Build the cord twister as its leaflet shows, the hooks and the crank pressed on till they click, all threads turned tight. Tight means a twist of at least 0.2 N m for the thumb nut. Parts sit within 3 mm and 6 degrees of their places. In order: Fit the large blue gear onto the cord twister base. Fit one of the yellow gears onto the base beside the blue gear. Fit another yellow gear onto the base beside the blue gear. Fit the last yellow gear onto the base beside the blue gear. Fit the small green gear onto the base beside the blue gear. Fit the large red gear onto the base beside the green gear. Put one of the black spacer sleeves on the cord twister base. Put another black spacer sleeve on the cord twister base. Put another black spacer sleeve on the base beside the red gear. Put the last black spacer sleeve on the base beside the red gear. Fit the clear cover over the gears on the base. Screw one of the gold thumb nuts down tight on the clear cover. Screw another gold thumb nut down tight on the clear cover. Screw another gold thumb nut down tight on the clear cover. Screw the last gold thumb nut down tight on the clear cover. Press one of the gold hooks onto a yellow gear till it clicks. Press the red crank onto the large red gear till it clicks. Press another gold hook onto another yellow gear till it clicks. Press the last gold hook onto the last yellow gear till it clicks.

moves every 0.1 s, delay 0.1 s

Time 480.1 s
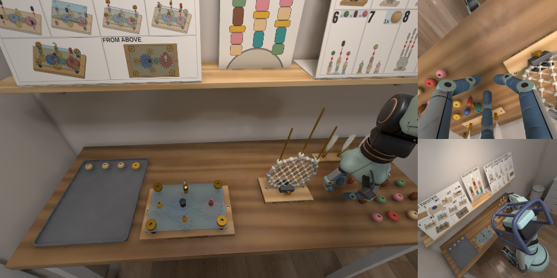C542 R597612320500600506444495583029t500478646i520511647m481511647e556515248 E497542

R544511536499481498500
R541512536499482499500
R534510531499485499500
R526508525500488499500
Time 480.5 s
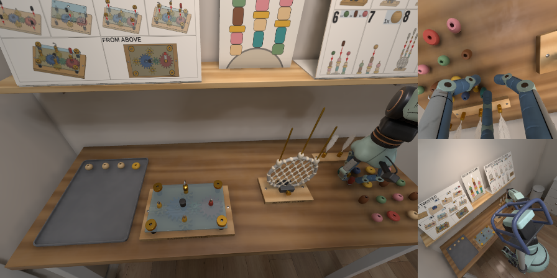C542 R612616332499600504426497567029t500478646i520511647m481511647e566522261 E497542

R521507520500491499500
R512504512500495499500
R506502506500497499500
R502501502
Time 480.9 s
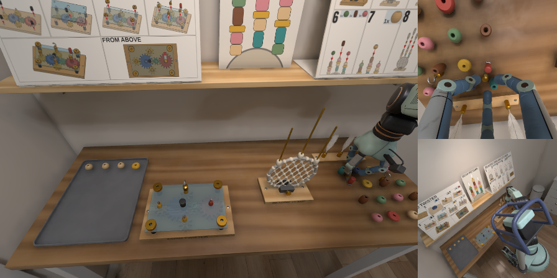C542 R619618340499600503419498558029t500478646i520511647m481511647e573528270 E497542

R501501502
hold
hold
hold
R501504501500499500500
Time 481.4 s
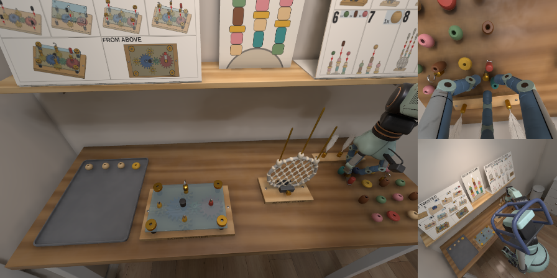C542 R620618340500600503418498557029t500478646i520511647m481511647e573529270 E497542

R502510503499498500500
R503514503499498500500
R502516502498498500500
R501514501
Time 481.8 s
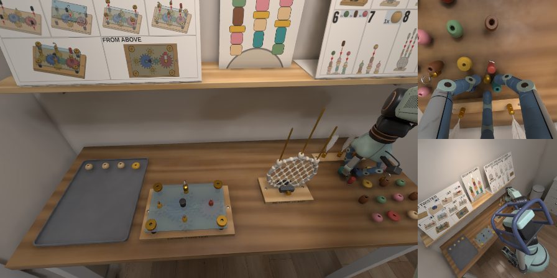C542 R621623341500600502417499555029t500478646i520511647m481511647e574530272 E497542

R500512501499499500500
R499508500
hold
hold
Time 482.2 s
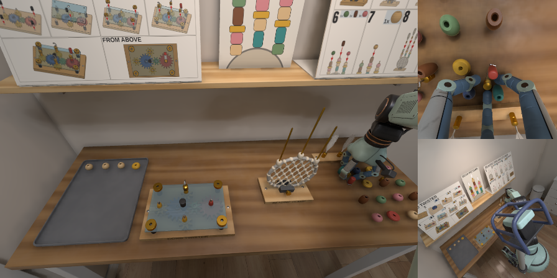C542 R621627341500600500416500554029t500478646i520511647m481511647e576532275 E497542

hold
Rt500504500i495497500m504497500
R500500499
Rt500504501i495497500m504497500
Rt500504501i495497500m505498500
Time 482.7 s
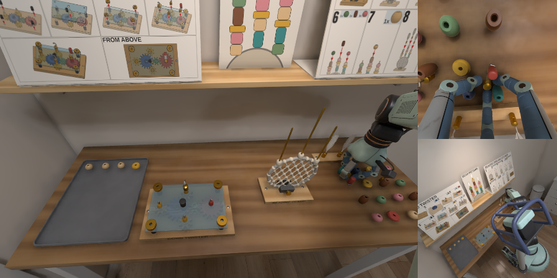C542 R621627341500600500416500554021t500481646i516509647m484509647e576532274 E497542

Rt500505500i495497500m505498500
Rt500506500i495497500m505498500
Rt500506500i494497500m505497500
Rt500503499i496497498m504498498
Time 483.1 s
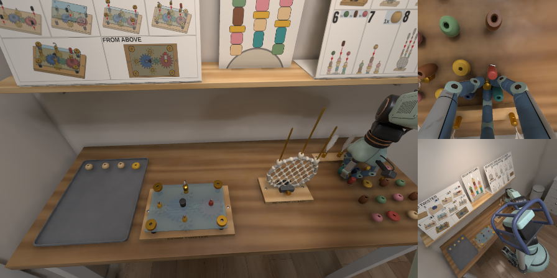C542 R621627341500600500416500554013t500486647i512507648m488507647e576532274 E497542

Rt500507496i490494494m509494494
Rt500511493i485491489m515491490
R500499500t500512493i484491489m516491490
R500493500
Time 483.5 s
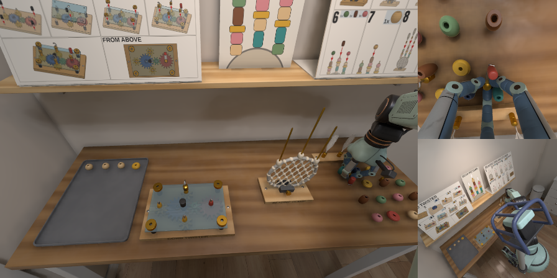C542 R621627341500600500416500554009t500487646i510506647m489506646e576532274 E497542

R501488500i485491491
R500484500m514491491
R499482498500501500500
R493482491500505500500
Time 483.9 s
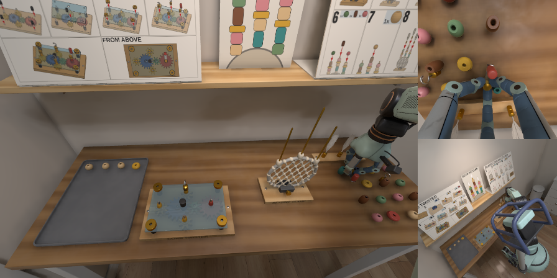C542 R620621341500600500416500554009t500487646i510506647m489507646e575531273 E497542

R486483482501510500500
R476485472502517500500
R467487464502522500500
R459488461501526501500
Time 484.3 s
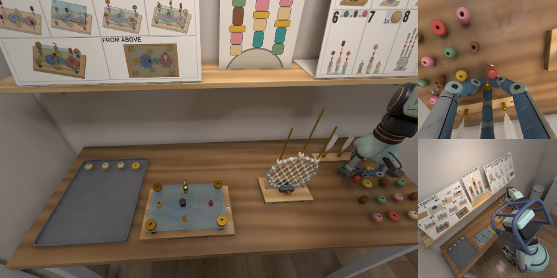C542 R613614332501600503428498570009t500487646i510506647m489507646e568524265 E497542

R454490461501530501500
R454492467501530501500
R454493472500529502500
R452494475500531502500
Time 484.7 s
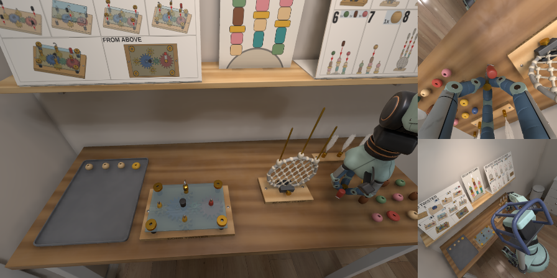C542 R593611316501600505465496593009t500487646i510506647m489507646e555515246 E497542

R450495478500532502500
R449495481501533503500
R451495486501532503500
R453496490500531503500
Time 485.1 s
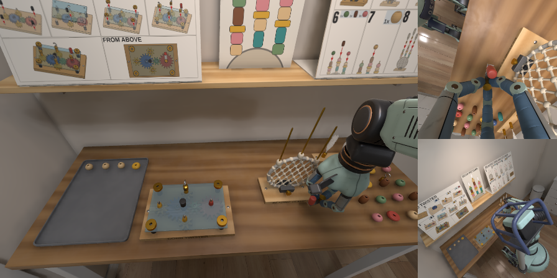C542 R570608306501600506518494598009t500487646i510506647m489507646e549511226 E497542

R454496493499530502500
R454496496500530502500
R454497498500530503500
R455497500500530503500
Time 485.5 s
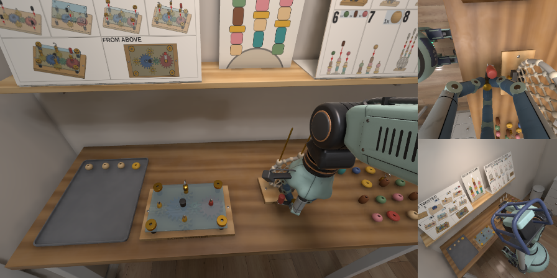C542 R552607304502600505555495584009t500487646i510506647m489507646e553511221 E497542

R455497503500531503500
R454497504499532503500
R452497505499533502500m513491492
R450497508499534502500
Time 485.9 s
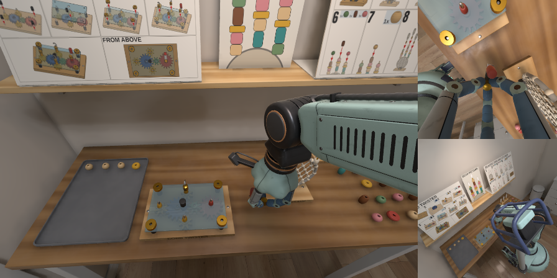C542 R533606304501600503587497549009t500487646i510506647m489507646e557511225 E497542

R450498509499534502500
R451500509499534502500
R453502509499533502500
R463505508500526502500
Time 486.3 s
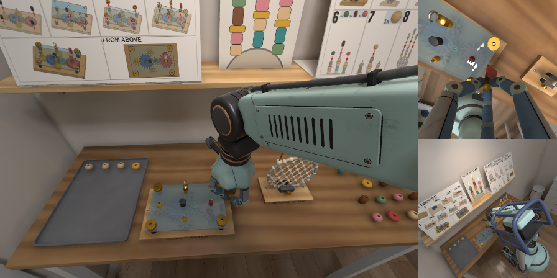C542 R512605308501600501600499500009t500487646i510506647m489507646e555513237 E497542

R474508506500517501500
R486508503500509501500
R496505501500503501500
R500502500
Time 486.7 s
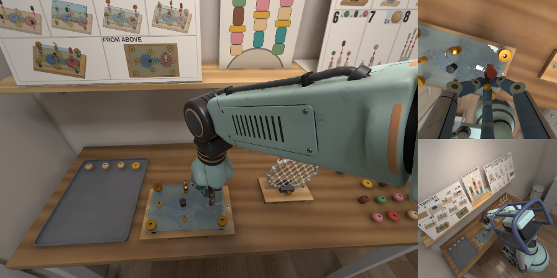C542 R503608310501600500598499478009t500487646i510506647m489507646e551514244 E497542

R500501500
hold
hold
R499504500504503498500
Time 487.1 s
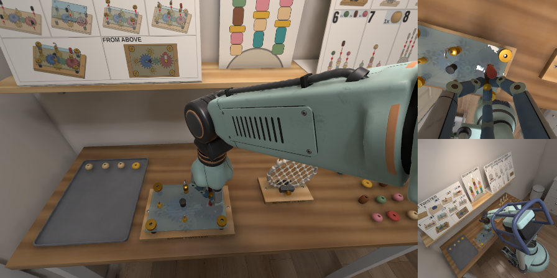C542 R503608310500600500598500478009t500487646i510506647m489507646e551515245 E497542

R497508500506506495500
R498509499504504496500
R499508500
R500506500
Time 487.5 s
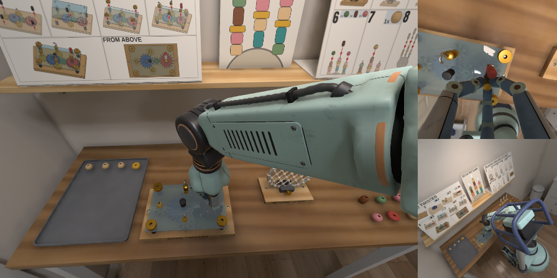C542 R502611310505600506596497473009t500487646i510506647m489507646e550515245 E497542

R500505499i484491490m512490492
R500505499500500500500
R500503500
hold
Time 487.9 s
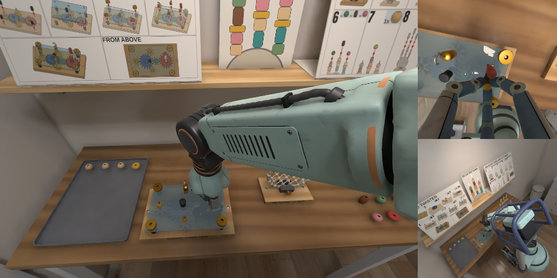C542 R503613310505600506596497472009t500487646i510506647m489506646e550515245 E497542

hold
R500501500t500514492i481489487m515489490
R500502500t500522487i472484478m525484481
R500503500t500524484i469482474m528482477
R500504500
R500506500
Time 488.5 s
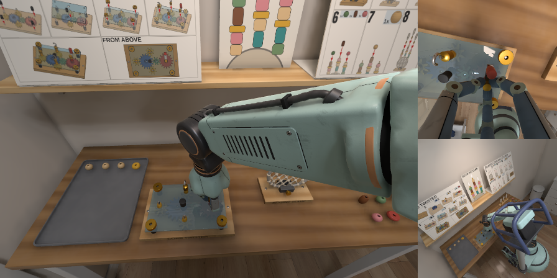C542 R503614310505600506596497472008t500488646i509506646m490506646e549515246 E497542

R500508500i471481474m527481477
R500509500
R500510500i471482475m529482477
R500510500
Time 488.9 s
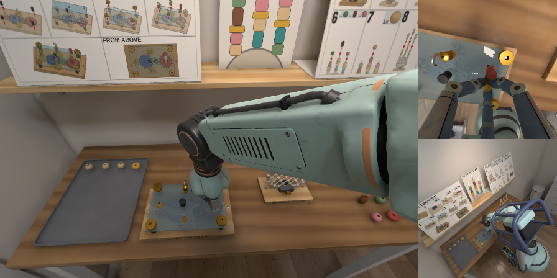C542 R502614310505600506596497472007t500488645i509507646m491507645e549515246 E497542

hold
hold
R500506500t500520488i474482479m525483480
R500502500t500519490i476484482m523485483
R500499500t500517491i478485483m522485484
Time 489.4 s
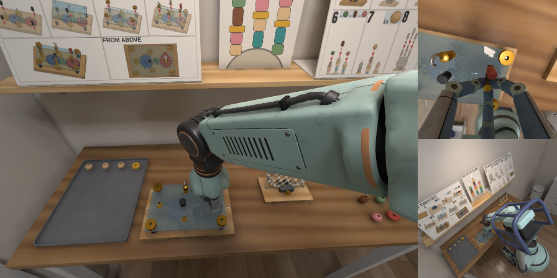C542 R503614310505600506596497472007t500488645i508507646m491507645e549515246 E497542

R500497500t500517491i479485484m521486485
R500496500t500517491i479486484m520487486
Rt500517491i480487485m519488487
R500497500t500516491i480488486
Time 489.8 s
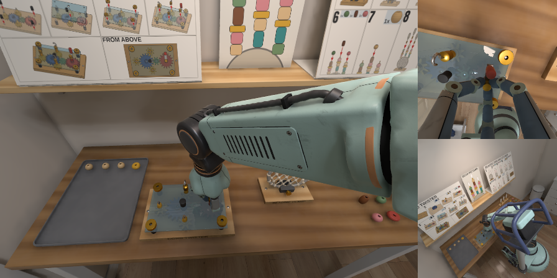C542 R503614310505600506596497472008t500487646i509507646m490507645e550515246 E497542

Rm519488487
Ri481488486
hold
Rt500512494i485491490m514491491
Rt500504498i495497497m505497497
Rt500499500i501501500m499500500
R500497500t500497500i502501500m498501500
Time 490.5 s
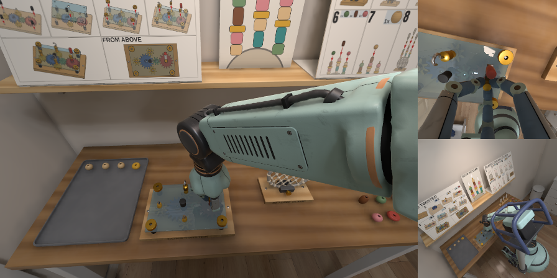C542 R503614310505600506596497472009t500487646i509507647m490507646e550515246 E497542

Rt500495500i504502500m496502500
Rt500491500i509504500m493504500
Rt500493500m493503500
Rt500497500i506502500
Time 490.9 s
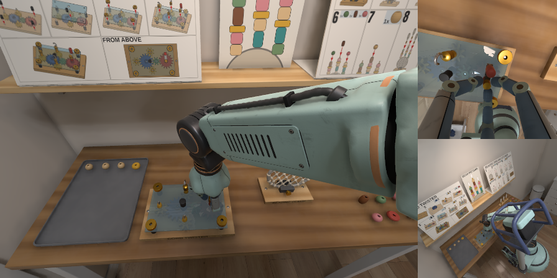C542 R503613310505600506596497472023t500479646i516510647m484510646e550515245 E497542

hold
hold
R500499500
R500492500
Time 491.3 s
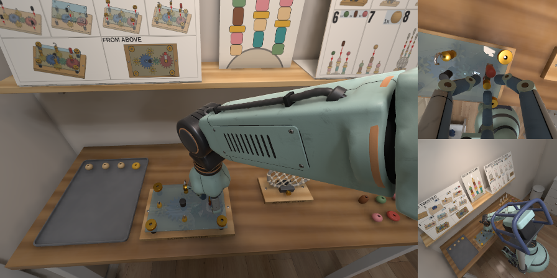C542 R503613310505600506596497472029t500478646i520512647m481511646e550515245 E497542

R501485499
R507479497500497499500
R516477496500493499500
R534485492498484499500
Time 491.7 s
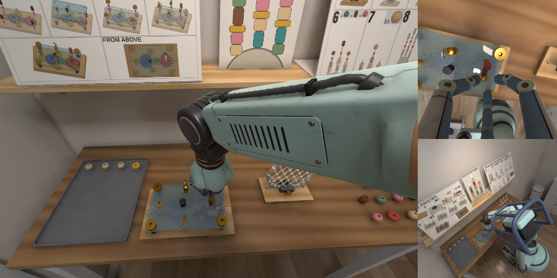C542 R505606309505600506597496476029t500478646i520512647m481511646e552514243 E497542

R551496487497477499500
R558503487498474498500
R559505488498473498500
R560506490497473498500
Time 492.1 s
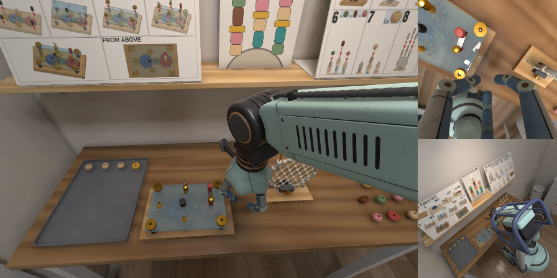C542 R530605303504600505599495515029t500478646i520512647m481511646e559511226 E497542

R557506493497474498500
R555506496497475498500
R555507498497476497500
R554507501497476498500
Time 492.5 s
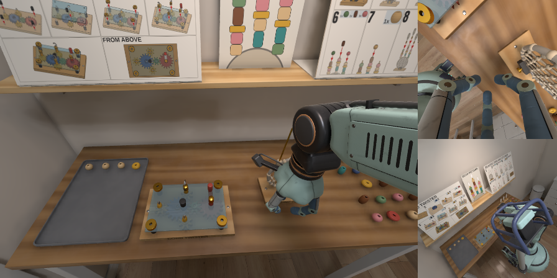C542 R551607301503600503588495547029t500478646i520512647m481511646e555511220 E497542

R555507504497475498500
R555507507497475498500
R554506510497476499500
R552506513498477499500
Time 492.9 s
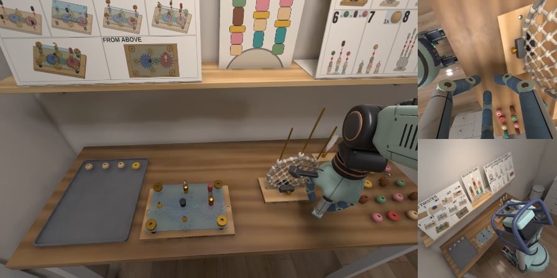C542 R574609303503600501565497576029t500478646i520512647m481511646e549511226 E497542

R550505514498478499500
R550505517498478499500
R552505520498477500500
R555505524499475500500
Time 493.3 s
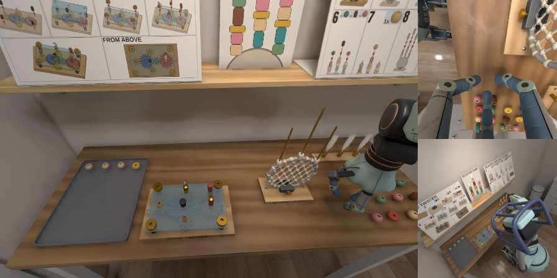C542 R595611310503600499536500593029t500478646i520512647m481511646e552513240 E497542

R556505526499475500500
R556505528499475500500
R557506529500474500500
R554505529500475500500
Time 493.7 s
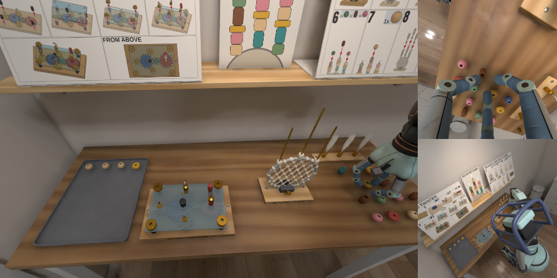C542 R622613323501600499494501600029t500478646i520512647m481511646e569522261 E497542

R551505528500477500500
R543505524501480500500
R535504519501484500500
R527503515501488500500
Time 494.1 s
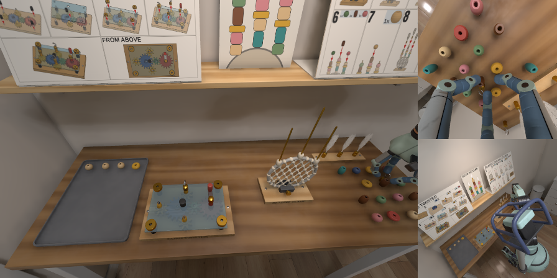C542 R639614332500600500466500594029t500478646i520512647m481511646e580530270 E497542

R521503512501491500500
R513502508500494500500
R506501504500497500500
R502500501
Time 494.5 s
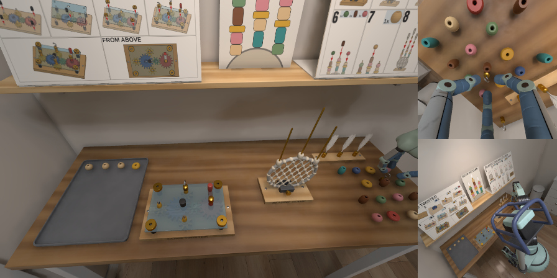C542 R647615336499600500455500589029t500478646i520512647m481511646e588537275 E497542

R501501500
R501501500
hold
hold
hold
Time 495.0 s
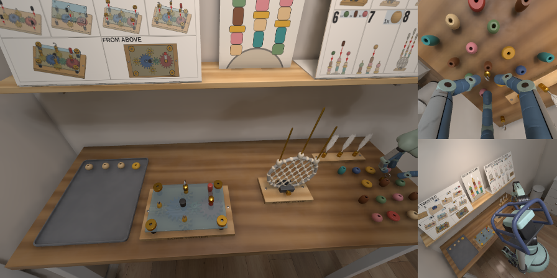C542 R647615337500600500455500589029t500478646i520512647m481511646e589538275 E497542

R500507500500501500500
R500515500500503500500
R500519500500503499500
R500519500500502499500
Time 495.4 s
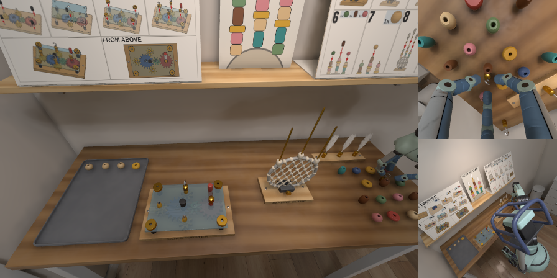C542 R648621336500600500458500591029t500478646i520512647m481511646e589539276 E497542

R500519500
R500516500500501500500
R500510500
hold
